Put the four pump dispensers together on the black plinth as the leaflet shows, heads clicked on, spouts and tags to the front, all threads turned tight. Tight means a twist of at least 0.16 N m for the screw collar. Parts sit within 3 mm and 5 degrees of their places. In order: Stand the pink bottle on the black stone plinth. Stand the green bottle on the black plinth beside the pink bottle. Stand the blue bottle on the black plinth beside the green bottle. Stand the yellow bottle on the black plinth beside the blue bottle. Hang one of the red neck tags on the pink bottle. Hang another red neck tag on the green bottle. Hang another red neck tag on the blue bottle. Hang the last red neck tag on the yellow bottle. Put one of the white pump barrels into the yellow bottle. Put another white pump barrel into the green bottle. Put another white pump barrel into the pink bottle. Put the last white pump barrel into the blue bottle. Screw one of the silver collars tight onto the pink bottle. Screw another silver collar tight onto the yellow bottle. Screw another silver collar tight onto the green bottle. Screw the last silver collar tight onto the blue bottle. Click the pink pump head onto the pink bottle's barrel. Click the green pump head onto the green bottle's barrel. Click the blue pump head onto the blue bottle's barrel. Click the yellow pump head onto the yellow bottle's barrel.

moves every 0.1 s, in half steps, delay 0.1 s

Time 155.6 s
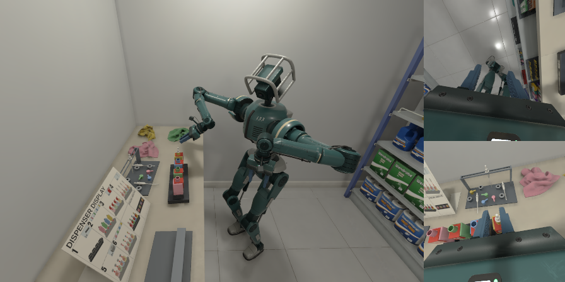C530 R456659525418557489487500599022e481604599 L557650422500600500413500550056e630603404

R500490500
hold
hold
B501500500
B508504500
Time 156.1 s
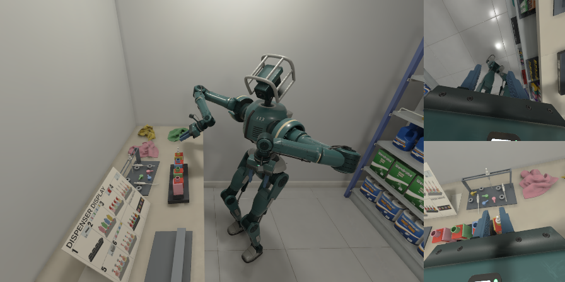C530 R456656525418557489487500599022e482601600 L557650422500600500413500550056e630603404

B520511500
B534519501
B544525502
B549528502
B548526502
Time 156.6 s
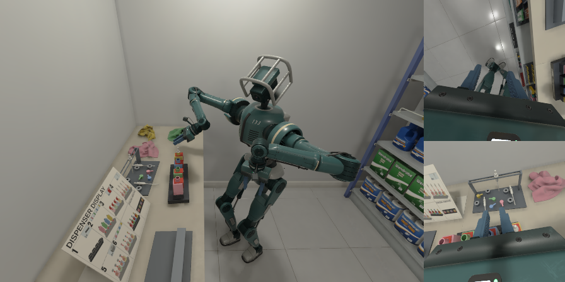C530 R447656510418557489487500599022e474601588 L548650407500600500413500549056e623603393

B541522501
R501500502 B529516501
B514508500
hold
hold
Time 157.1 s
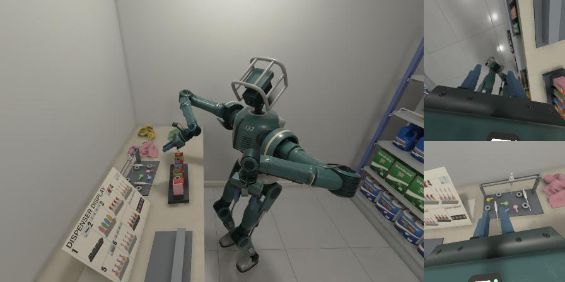C530 R436656494418557489487500599022e462601569 L538650391500600500413500549056e611603375

hold
hold
hold
hold
R477498508501500494500
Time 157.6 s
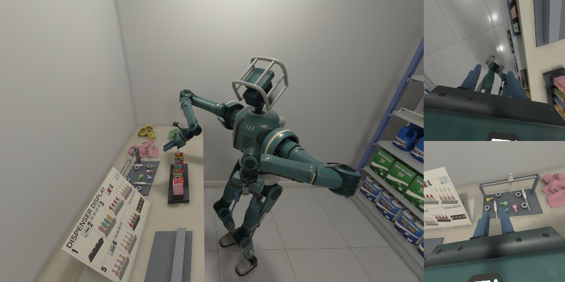C530 R437656495418557489486500599022e462601570 L539650393500600500413500549056e612603375

R449500513504498488508
R421504522505496478500
R408510528507494470500
R404512528506494465500
R410512526508494464500e503496505
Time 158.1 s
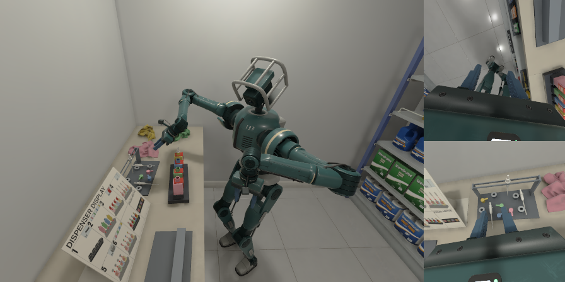C530 R420658500430571490484498599030e465602578 L538650393500600500413500549056e612603375

R412512525507492462500e497496492
R415510526507492462500e490502478
R413512527506492465500e484504460
R412512525507492467500e478514443
R420514523505492471500e477518434
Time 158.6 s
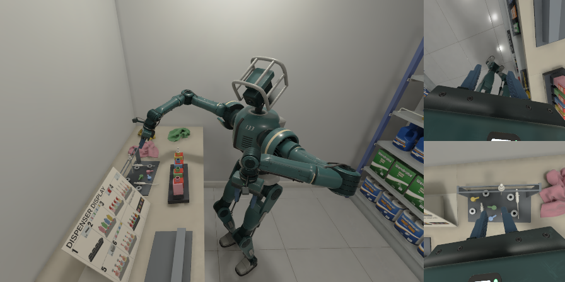C530 R396661507458590492477498597030e463602574 L538650393500600500413500549056e612603375

R430518521504494476500
R438520518503496482500
R457528511502498489500
R475536506502498496500
R488526503
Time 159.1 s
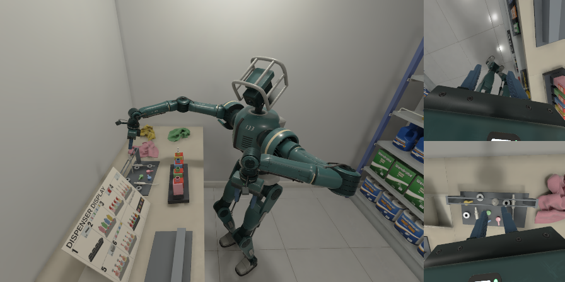C530 R380667511475597493473500596030e458609556 L538650392500600500413500549056e612603375

R496508500500500500500
R500500500
hold
hold
hold
R495516496
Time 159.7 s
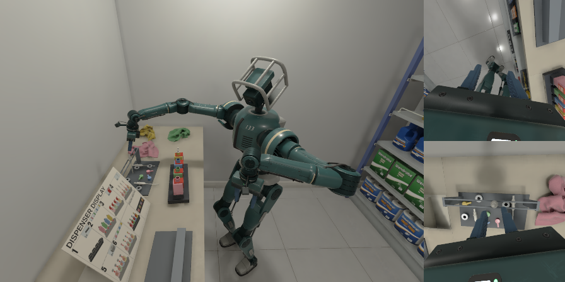C530 R380669512475597493473500596030e458611554 L538650393500600500413500549056e612603375

R490534492
R490546492502500499500
R491546494
R493538497
R496526500
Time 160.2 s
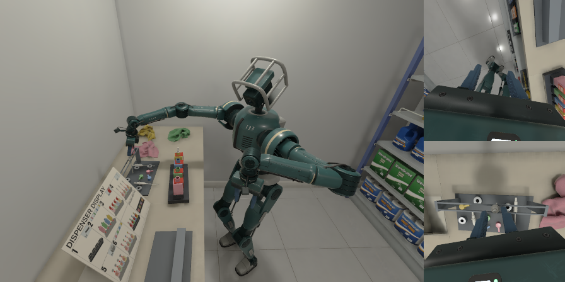C530 R378678510476597494473500596030e457616549 L538650393500600500413500549056e612603375

R498514501
hold
hold
R500500500501502502470
hold
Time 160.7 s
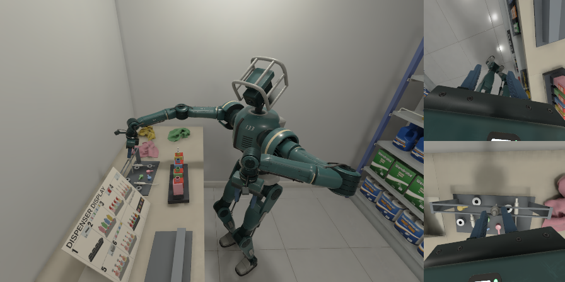C530 R377681510475597494473499596030e457618548 L538650393500600500413500549056e612603375

R500498500500500500500
hold
hold
hold
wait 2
R500470500
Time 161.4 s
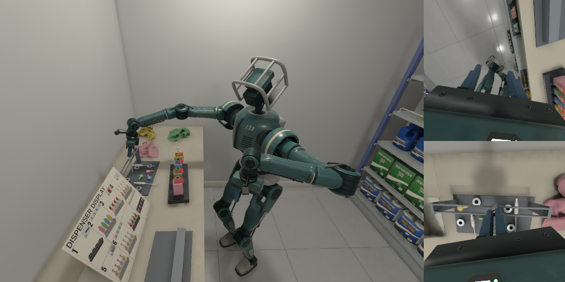C530 R377681510475597494473499596006e457618548 L538650393500600500413500549056e612603375

R500436500
R500406500
R500394500
R502386499500498500500
R508386497
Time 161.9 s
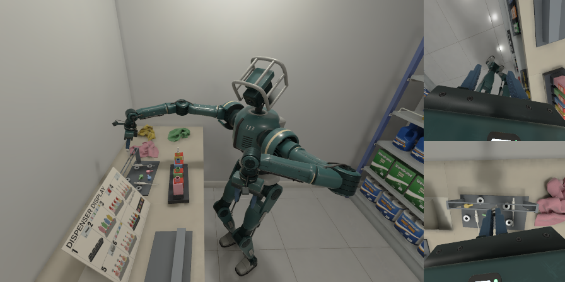C530 R377663510475597494473499596006e458610548 L538650393500600500413500549056e612603375

R525392494500494500500
R544400486500490500500
R568420480500488500500
R589442472501488497500
R601464469501488497500
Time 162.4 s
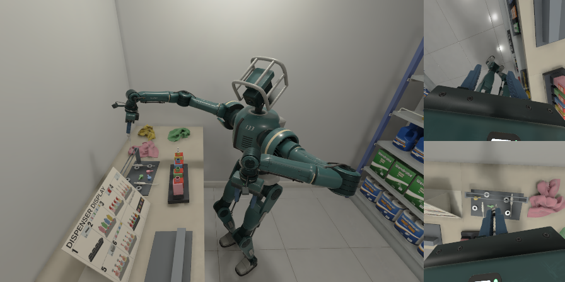C530 R386636507475596492467499594006e461596553 L538650393500600500413500549056e611603375

R609478466499486498500e519470556
R611490465499486498500e520476549
R611496465499486498500e515488538
R611500465501484497500e511492529
R611502465501484497500
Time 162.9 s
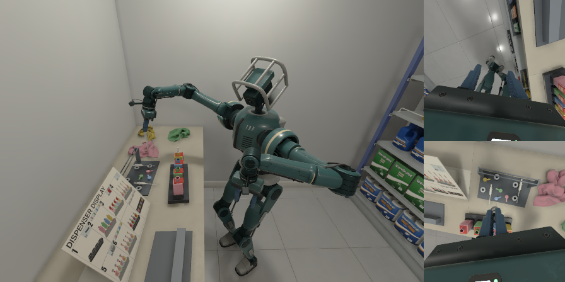C530 R414630498476597489456499590006e466590568 L539650393500600500413500549056e612603375

R611504462499486498500
R611508462499486498500
R610514463500486500500
R608524465500486500500
R603536465499488498500
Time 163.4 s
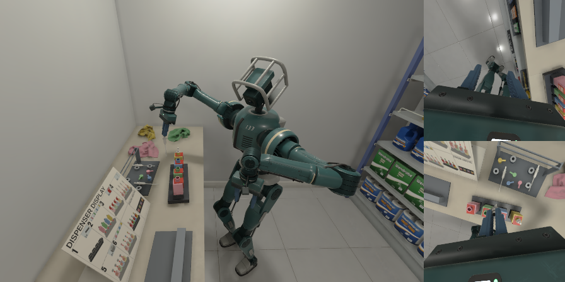C530 R443631489478597486444499583006e468587570 L538650393500600500413500549056e611603375

R590544466499490498500e497492476
R547544473
R503534482
R489520490
R493506497
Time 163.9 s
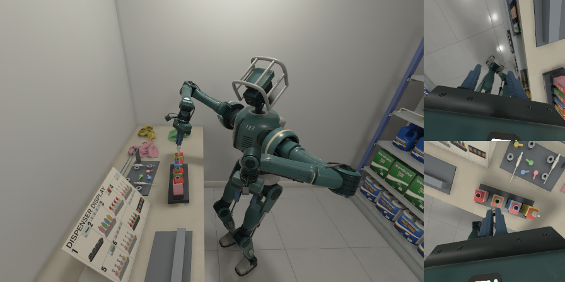C530 R460641482479597484439500579006e466587565 L539650392500600500413500549056e612603375

hold
R500500500
hold
hold
R495504503
R490508504
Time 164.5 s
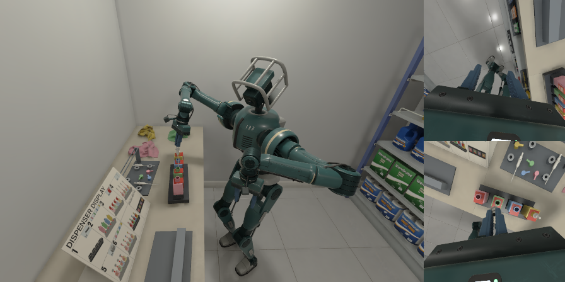C530 R459642481479597484439500579006e466587565 L538650393500600500413500549056e612603375

R490520504
R496534500
R500554500
R500570500
R500576500
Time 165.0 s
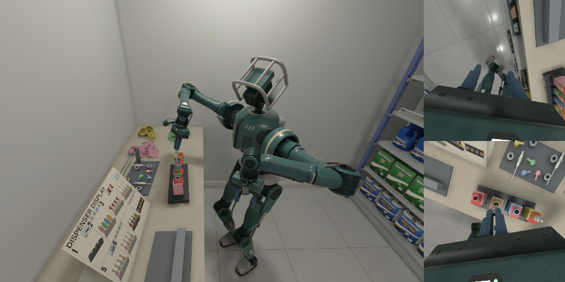C530 R457649482479597484439500579006e465591566 L538650393500600500413500549056e612603375

R499572498e490524492
R499558498
R500540500
R500520500
hold
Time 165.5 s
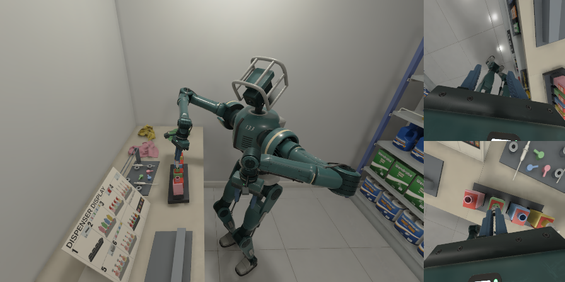C530 R457666482480597484439500579006e462597564 L538650392500600500413500549056e612603375

hold
hold
R500510500
R500522500
R500530500
R500532500
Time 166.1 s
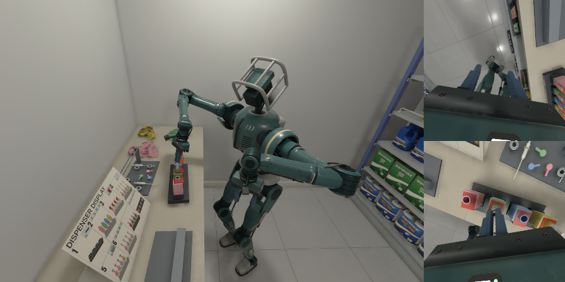C530 R457669482480597484439500579006e461598563 L538650393500600500413500549056e612603375

R500526500
R500518500500500500515
R501510502
hold
R500500500
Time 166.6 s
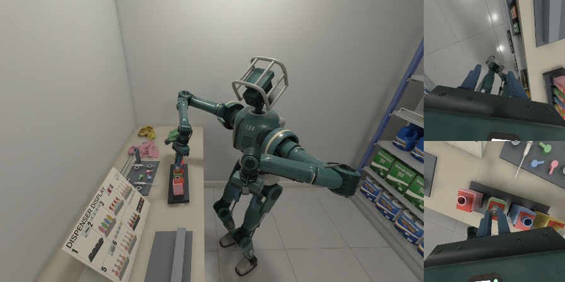C530 R457675482480597484439500579018e461601563 L538650393500600500413500549056e612603375

hold
hold
R500500500500500500478
hold
hold
hold
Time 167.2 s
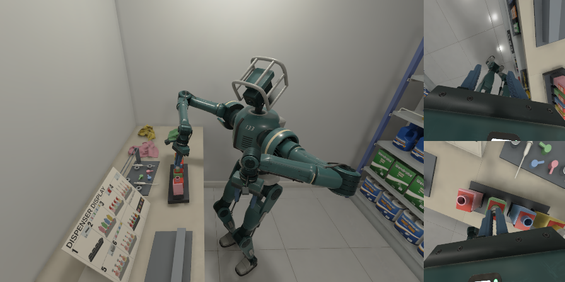C530 R457675482480597484439500579007e461601563 L538650393500600500413500549056e612603375

hold
hold
hold
R501498502
hold
hold
R500500500500500500515
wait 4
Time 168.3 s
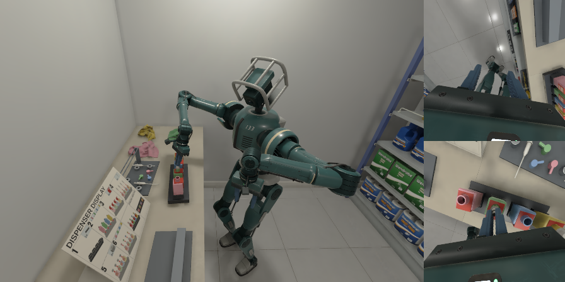C530 R458675482480597484439500579006e461601563 L538650393500600500413500549056e612603375

hold
hold
hold
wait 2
R501478502
R503454508
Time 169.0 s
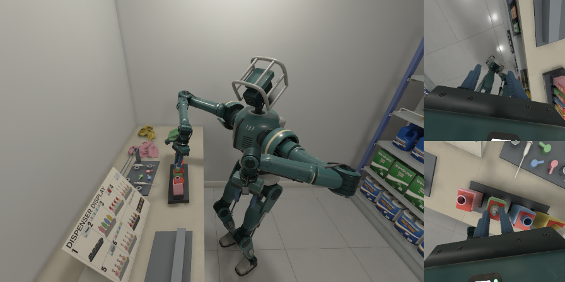C530 R458675482480597484439500579021e461601563 L538650393500600500413500549056e612603375

R503444534502500496500e517472541
R503448564506500494500
R504458588506500491500
R505470597508500490500
R504476599510500489500
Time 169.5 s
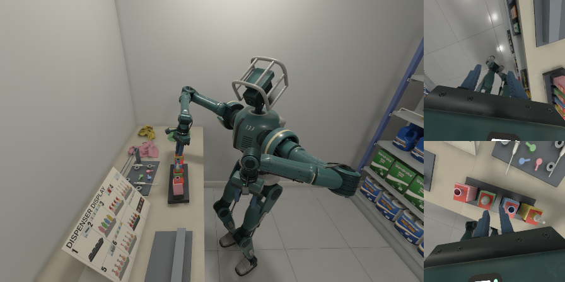C530 R458662494483598487439500579021e465597576 L538650393500600500413500549056e612603375

R504478599511500488500
R504478599510500486500
R503478602510500486500
R503478602510500489500
R505480597510500489500
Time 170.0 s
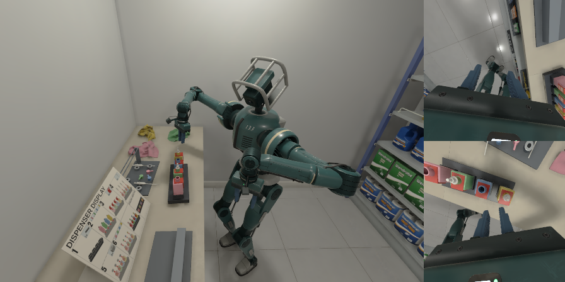C530 R459656520494600495439501579021e476603597 L538650393500600500413500549056e612603375

R504484581509500492500
R501488561506500494500
R500494533
hold
R499500503
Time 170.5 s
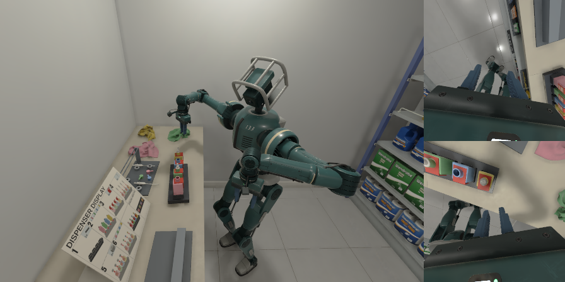C530 R460652538500600499438501579021e486610608 L538650393500600500413500549056e612603375

hold
R500500500
B499500497
B499500491
B500500484
B501500477
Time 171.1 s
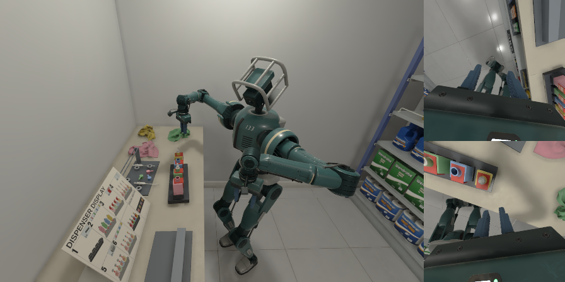C530 R461652540500600500439500579021e487610609 L538650393500600500413500550056e610603375

B500500470
B500500463
B500500458
B500500452
B500500446
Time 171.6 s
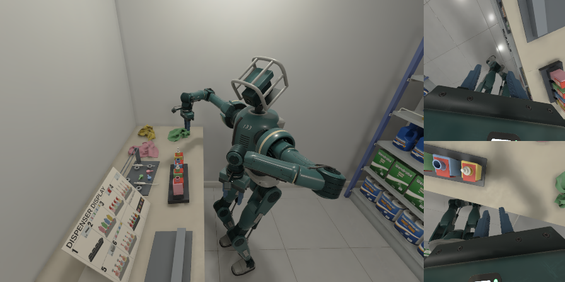C530 R465652551500600500448500585021e500610619 L527650397500600500419500558056e595603371

B500500441
B500500436
B500500432
B500500428
B500500424
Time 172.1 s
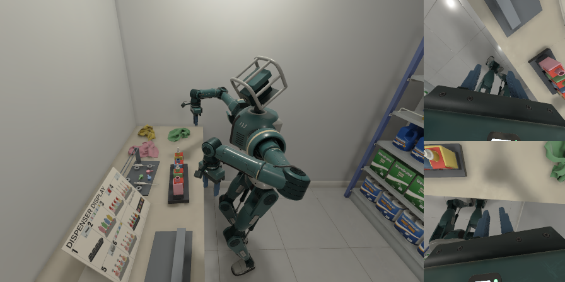C530 R479652575500600500469500595021e527611632 L502650411500600500435500576056e565603370

B500500421
B500500418
B500500416
B500500415
B500500414
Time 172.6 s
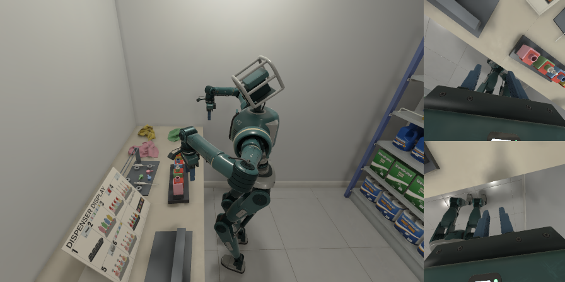C530 R504652599500600500498500600021e566611640 L478650436500600500460500592056e526603378

B500500413
B500500413
B500500413
B500500415
B500500417
